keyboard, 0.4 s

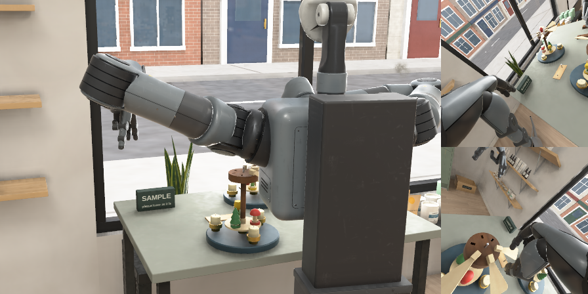R 113 410 1607, -7 100 5, -82 -9 56, 16, tips 17 24 124, 26 69 125, 6 44 75, -13 40 66. L -262 359 1531, 1 100 0, -10 0 -100, 96, tips 17 10 123, 29 -103 124, 6 -103 124, -13 -40 66. Base. Camera 670, 0 24 97, 100 -1 0

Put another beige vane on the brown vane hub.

R> d87 f33 w29 k1 e11 x1
